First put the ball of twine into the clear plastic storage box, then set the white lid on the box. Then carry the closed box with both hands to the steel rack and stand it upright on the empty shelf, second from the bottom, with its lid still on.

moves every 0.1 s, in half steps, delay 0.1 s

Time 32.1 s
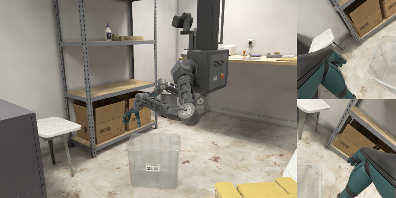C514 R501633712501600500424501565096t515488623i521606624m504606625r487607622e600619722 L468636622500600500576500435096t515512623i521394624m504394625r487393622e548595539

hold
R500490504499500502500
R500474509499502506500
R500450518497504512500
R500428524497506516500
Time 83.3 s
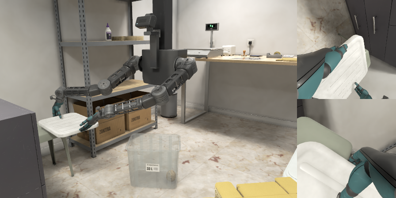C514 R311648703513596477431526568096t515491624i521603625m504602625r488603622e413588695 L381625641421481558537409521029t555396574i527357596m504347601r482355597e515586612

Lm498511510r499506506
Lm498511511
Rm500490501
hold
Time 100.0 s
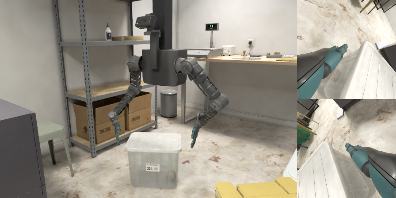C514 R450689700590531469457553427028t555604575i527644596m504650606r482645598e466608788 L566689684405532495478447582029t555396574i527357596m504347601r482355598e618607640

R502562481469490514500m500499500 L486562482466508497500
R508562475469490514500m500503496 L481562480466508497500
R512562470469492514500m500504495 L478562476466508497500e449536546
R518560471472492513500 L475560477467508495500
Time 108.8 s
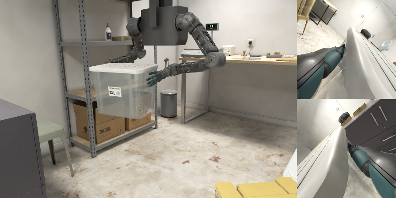C514 R426564695570529435430511429029t554605574i526643596m504654602r482645598e477526796 L492565660406529517515489598029t553395573i526356596m504347601r482355598e600532614

R520454485e490458502 L481452511e488458492
R520456485t520480510e488458501 L480454510e490458493
R522460486t519480510e488458501 L480456510t522520511e487458494
R522466486e489460499 L480462510i501501501e487460494
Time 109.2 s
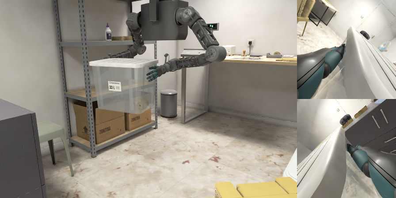C514 R426556695570529435430511430030t554604576i526643597m504654602r482645598e477517796 L493556660406529517515489598028t554394572i526356596m504347601r482355598e600523614

R522472486t520482508e488472501 L481470511t521520512e488472492
R523480484t519482509e488482503 L481480513e488484492
R522488486t520482508 L479486512t521521512i501502502
Rt521483507
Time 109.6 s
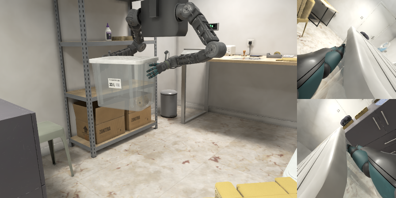C514 R426551695570529435430511430030t553603576i526643597m504654602r482645598e477511796 L493552660406529517514489598028t554395572i527356596m504347601r482355598e600516614

Rt521483507 Lt521521512
Rt521484506 Lt522520510
R523494484 Lt521520510
Rt520484507 Lt522519509i499499499
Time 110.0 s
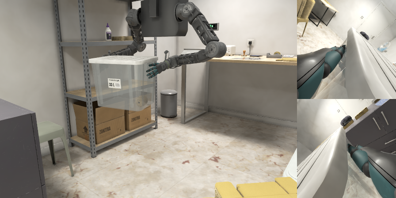C514 R426551695570529435430511430029t553605574i526643597m504654602r482645598e477511796 L493552660406529517514489598029t553396575i527357598m504347601r482355598e600516614

Lt521519509 B500500498
Rt521484507 B500499493
Rt521484507 Lt520518509 B500497486
Rt521484507 B500496479
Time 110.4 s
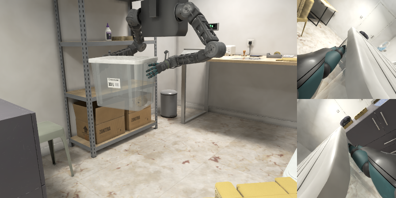C514 R426551696569529434429511431028t553606573i526643596m504654602r482645598e478511796 L492552661406529518516489598030t553396575i526357597m504347601r482355598e599516613

Rt521483508i501501500 B500495471
B499493465
Ri500499502 Lt520517509 B500492458
Ri500499501 Lt519517508 B501491452
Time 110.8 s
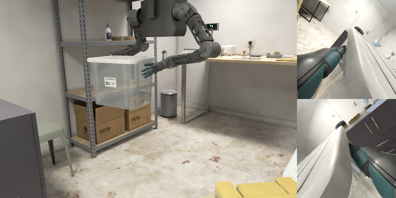C514 R424551710561529427422511439028t552606572i527645596m504654602r482645598e486510803 L485552667409529529527489596030t553396576i526357597m504347601r482355598e586516608

Rt522482509 B500489447
Rt522481510 Lt519516508 B501487442
Rt523481509i500499501 Lt521517508 B503486436
Rt522480510 B503485431
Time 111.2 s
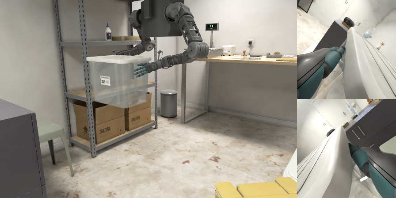C514 R422551727550529418413512451028t553606573i527644596m504654602r482645598e496510810 L476552676414529542541489591029t551396576i526357597m504347601r482355598e570516603

Lt522516506 B503485428
Rt523480509 Lt522516506 B505484425
B507483422
Rt523481508 Lt523516506 B508482419
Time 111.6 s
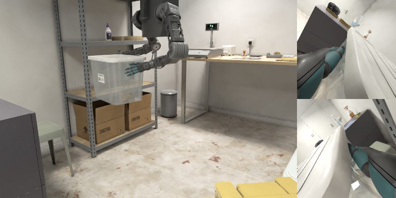C514 R422551753530529409405512472028t553605573i527643597m504654602r482645598e513510817 L464552691426529560560490579029t551395576i526357597m504347601r482355598e540516599

Lt523516505 B509482417
Rt523481508 B510482416
B511483416
Lt523517507 B513484416
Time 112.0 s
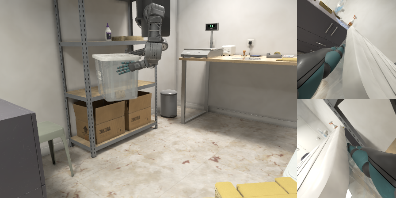C514 R428551781507529405401512496029t555604574i527643597m504654602r482645598e532510820 L453552710443529577578490562028t552394573i527356596m504347601r482355598e504516602

B514485417
Rt520482508 Lt524518507i500501501 B514486418
B514488420
Lt523519508 B514489423
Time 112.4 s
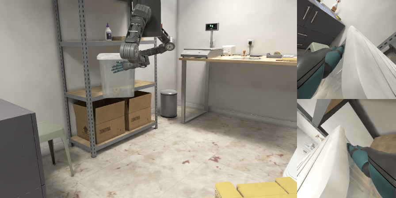C514 R439551804483529406403511521029t556604573i527643597m504654602r482645598e549510817 L445552730464529589591490540028t552394573i527356596m504347601r482355598e468516613

Rt519482509 B514490426
Lt523519509i500501502 B514492429
Rt518483509 Lt523519509 B513494433
Rt518483508 B512494438
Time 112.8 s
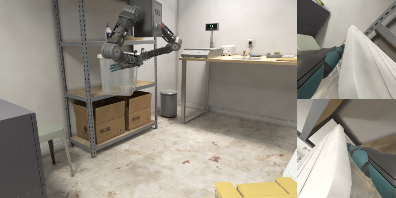C514 R453551822460529413411511544029t556604573i527643597m504654602r482645598e565510806 L441551749487529595598489517028t553394573i527356597m504347601r482355598e431516632

Lt523520509 B510495444
Rt518484508 Li501502502 B510497449
Lt524521509 B509498455
Lt524521509 B507498461
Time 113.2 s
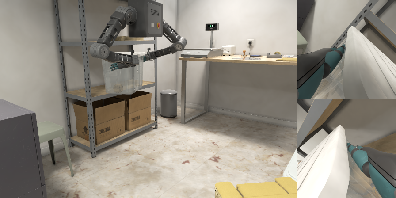C514 R464551830448529420418511557029t555605573i527643597m504654602r482645598e571510799 L442552759501529596599489503028t553395574i526357598m504347601r482355598e417516643

Rt520483508 Li501500500 B506498468
Rt521483506 Lt525520508i501500499 B505499474
Rt521483507 Lt525520507 B503500481
Lt524520508 B502500489
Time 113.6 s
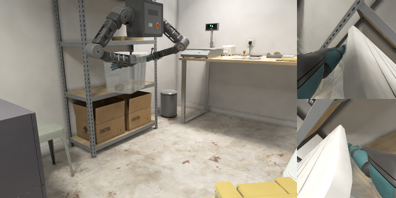C514 R471551834441529425424511564028t554606573i527643597m504654602r482645598e575510792 L442552765509529595599489494029t555396574i527357598m504347601r482355598e405516653

Rt521483507 Lt521520509
Rt521482507 Lt521519510
Rt521481508 Lt520519510
Rt522481509 Lt520518509i499499500
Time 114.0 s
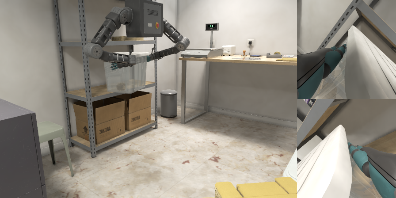C514 R472551834440529425425511565028t554606572i527644596m504654602r482645598e576510791 L442551766511529595599489492029t555396574i527357597m504347601r482355598e403516655

Rt523480509 Lt519518509
Rt523479510 Lt518518510
Rt522480510 Lt518517510
Lt519516508
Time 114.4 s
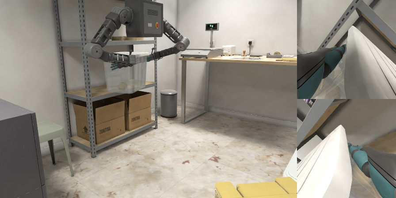C514 R472551834440529425425511565028t554606572i527644596m504654602r482645598e576510791 L442551766511529595599489492029t554396574i527356597m504347601r482355598e403516655

Rt522479511 Lt518516508
Lt518516509
R501500503500500500500 L498500504500500500500t518516509
R503504512500504500500 L490502517500504500500t520517508
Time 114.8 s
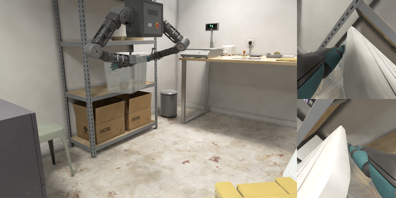C514 R472551834440528425425512565029t555604574i527643597m504654602r482645598e576510791 L442551765510528595599489493029t552395575i526356597m504347601r482355598e403516655

R504506515507504499500t519482507 L485504540496516505500t518515506
R500504527509506500500t518484504 L473502565497524507500t518513503
R499506535509510500500t518485504 L466504577497526507500t519511501
R497506539510508498500t518486502 L465502583497524507500t519511500e461490545
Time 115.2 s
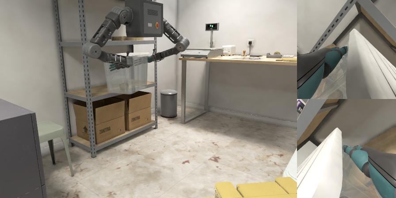C514 R474554841432526432433514573036t559598581i527643597m504654602r482645598e575511789 L437554772516527595598487487033t554399580i526356597m504347601r482355598e401515657

R493506543508506497500t517488501 L467500584497520505500t519510499e462492551
R484504552507504499500t515490500 L467498584497518505500t517511501e469496552
R476500559509502500500 L466496581497514507500t516510500e473498551
R470498563t513493499 L466492581497510507500t515509500
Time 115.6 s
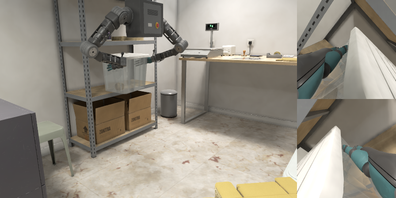C514 R473556852426527438440515578037t562597580i527643597m504654602r482645598e572514792 L429555788526527593596487476033t558399578i526356597m504347601r482355598e394514666

R468496567507498499500t513493499 L466490581497508507500t517511499
R469496569507498499500t511494498 L464492580499508506500
R469496569507500499500t510495499 L463492578499508506500t516510499
R470496568t509496498 L461490577t514508499e481492558
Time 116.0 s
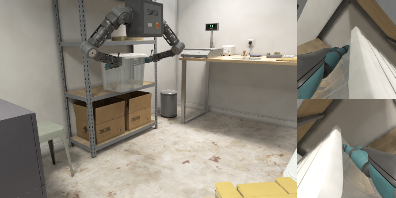C514 R467557867426528439441514579036t562598579i527643597m504654602r482645598e567519804 L420555803530527592595488473035t561401578i526356597m504347601r482355598e391515676

R471496570506500501500t509497497 L461490577t513507498e482490560
R471494575506502501500t509497497 L460490578499504506500t513506498
R471494575t508498496 L461492577499506506500t514506496
R474496574505502498500t508499496 L459494571t513505495
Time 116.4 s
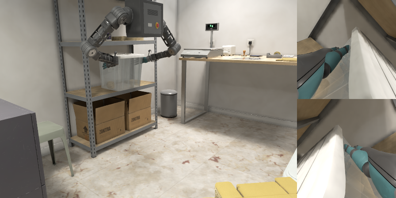C514 R461558881425528440442514580033t559600578i527643597m504654602r482645598e559521816 L412554819532527591595488470034t560401579i526356597m504347601r482355598e389514688

R474498572504504500500t509498495e465498554 L457494570499504506500t511504496
R476498573 L459494571t509502495
R474498572504504500500t510498494 L461494572500502504500
R474496572504504500500t508499495 L461498572498502504500t506501496
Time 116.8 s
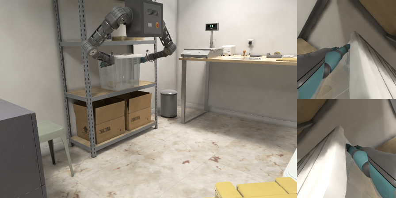C514 R456559896424528442443514581030t556603576i527643597m504654602r482645598e551521828 L404554834534528590594489467033t562399576i526356597m504347601r482355598e388512700

R475498570504504500500t507499496 L459498571498502504500t504500496
R475500570504504500500 L461504568499502502500t495497500e506486561
R476502564t509497498 L464502565499502502500t489495502
R482506551503502499500t508496500 L470500554499502502500t494498502
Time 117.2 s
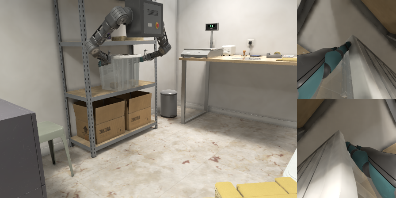C514 R450559912422529444445513582029t559604571i527643597m504654602r482645598e539520839 L395553849536528589593490466032t566399570i526356597m504347601r482355598e389510713

R487506540t505498499 L481502544t493498503
R493514528501502498500t495501503 L492510531t493499504
R496520518t491502504 L497518521498504499500t492499504
R497524507 L503526512t492500504
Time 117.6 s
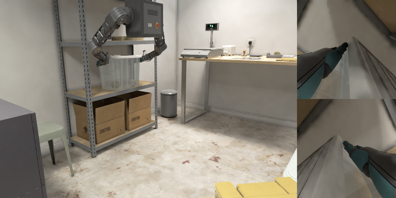C514 R447560920422529445446513583031t563602572i527643597m504654602r482645598e529518846 L390554857536528589593491466029t558395571i526356597m504347601r482355598e392509721

R499526502t495501502 L505530507t493500505
R503526499 L509534504498502499500
R503526499 L511538501t485497506
R503524499 L516540499
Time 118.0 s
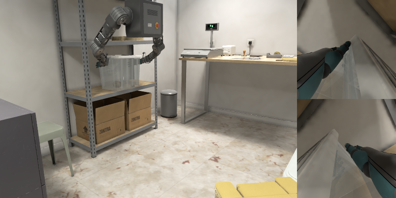C514 R446566920422529445446512583030t556604575i527643597m504654602r482645598e524517847 L388558859535527590594493466034t569400569i526356597m504347601r482355598e396512723

R505518498 L519538498t478494507
R505510498 L510518503t494500504
R497502501 Lt499500500
Lt503500499
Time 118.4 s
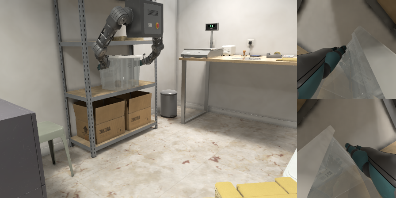C514 R447569920422530445446512583030t556604575i527643597m504654602r482645598e522517848 L391563859537528589593490464029t551396576i526356597m504347601r482355598e400515725

Lt504500498
hold
hold
Lt502500500
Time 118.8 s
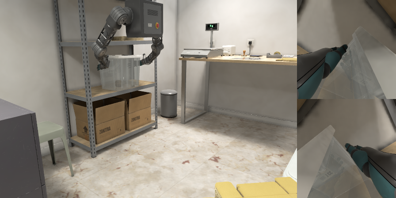C514 R447570920422530445446513583030t556604575i527643597m504654602r482645598e521517848 L391563859537528588593490464030t555396575i526356597m504347601r482355598e400515724

hold
Lt499500500
hold
Lt499500500
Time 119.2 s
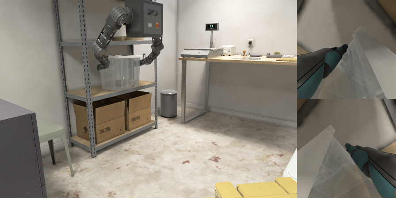C514 R447570920422530445446513583030t556604575i527643597m504654602r482645598e521517848 L390563859537528588593490464030t555396575i526356597m504347601r482355598e400515724

hold
hold
hold
R502498501 L501502498
R511494501505500498500 L507502490
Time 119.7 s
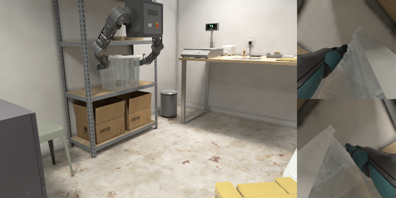C514 R447569920422530445446513583030t556604575i527643597m504654602r482645598e521517848 L390563859537528589593490464030t555396574i526356597m504347601r482355598e400515724

R522488500510498494500 L515504483499502502500
R532484498511496490500 L521508475496502503500
R538480500513494491500 L524510469
R537478502515494492500 L524508467497502501500
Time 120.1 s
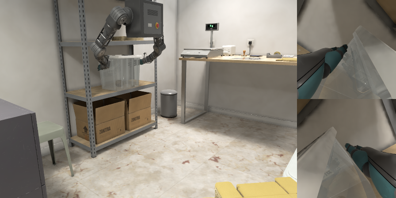C514 R451568920424536446445510583030t556604575i527643597m504654602r482645598e527518847 L393564855537530588593491464030t555396574i526356597m504347601r482355598e398515721

R536478499516494490500 L524508467497502501500
R537478498514494489500 L524508469499502502500
R537480498513494491500e544484497 L525508470499502502500
R529478499512496493500 L525506476497502501500
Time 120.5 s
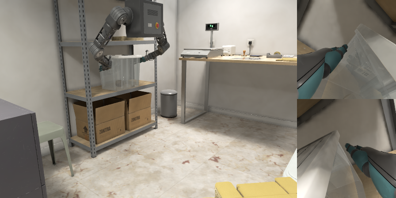C514 R459563920430548447442505582030t556604575i527643597m504654602r482645598e537516845 L398566848538531587592492463030t555396574i526356597m504347601r482355598e396517715

R520478494510496494500 L522502486
R505480489506498496500 L517496502499500502500
R495482487 L516492512
R490488489 L513494515
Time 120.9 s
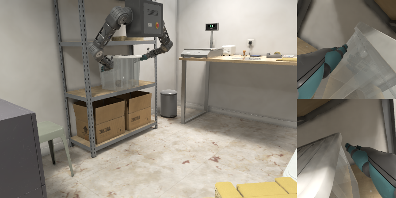C514 R464559918433555449440501580030t556604575i527643597m504654602r482645598e545514844 L403567845538533586592492463030t555396574i526356597m504347601r482355598e396517712

R491494491 L506498510
R492500489 L505500507
R494502490 L504500506
R495500493 L506500505e498494508
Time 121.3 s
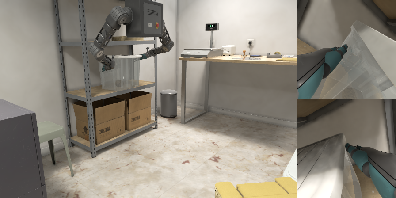C514 R462557916433555450440501580030t556604575i527643597m504654602r482645598e547514842 L405566848538533586592492463030t555396574i526356597m504347601r482355598e397517714

R495500493 L505500507t499500500
R493500492 L505500507t499500501
R493500492 L505500507t499500501
R496500494
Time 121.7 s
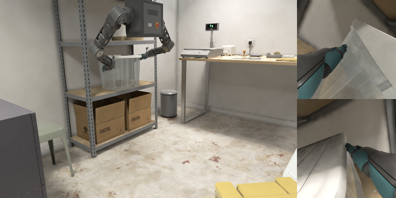C514 R461558914433555450441501580029t555604574i527643597m504654602r482645598e547514841 L406566849537533587593492463029t554395573i526356597m504347601r482355598e397516716

L505498504t500501502i501499499
Rt502498501 Lt501502503
Rt503498501 L505500504i501500500
Rt503498502 Lt502502503i500500499
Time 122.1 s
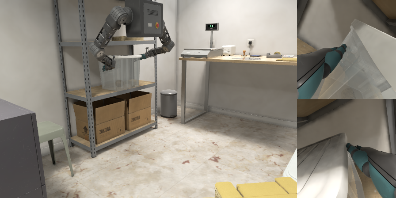C514 R460557914433554450441501581028t554605573i527643597m504654602r482645598e547515841 L406566849537533587593492463029t553394573i527355596m504347601r482355598e397516716

L504500502t502503503
R503502504 L499500488t503503504i500501500
R507502508t504497502 L494500475t504503503i500501501
R510500511 L488498465499504502500
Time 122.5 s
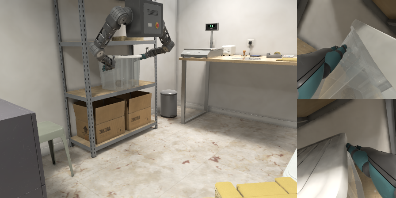C514 R461558914433554450441501581029t555604574i527643597m504654602r482645598e547515841 L406566848537533587593492463030t554396575i527356595m504347601r482355598e397517715

R511500514500498500500t500500499 L485496462498504504500t500499499
R506502512t499501499 L489492468498506508500t498498498
R501506507497500501500 L494488475498508513500
R496508503496500503500 L500484478498512517500t499499499
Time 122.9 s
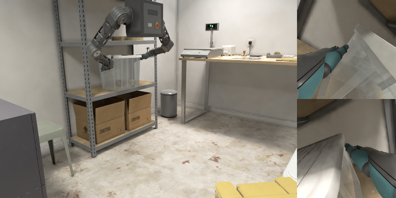C514 R462558917433554449440501580030t556603575i527643597m504654602r482645598e546514843 L404565841539535585592495460030t557397575i527357597m504347601r482355598e393515708

R496508500496500505500 L501480479499514521500t500500499
R496508500494500504500 L500478476498516523500
R496510500494500504500 L500478476498516523500
R496510500493500505500 L502478477498516523500
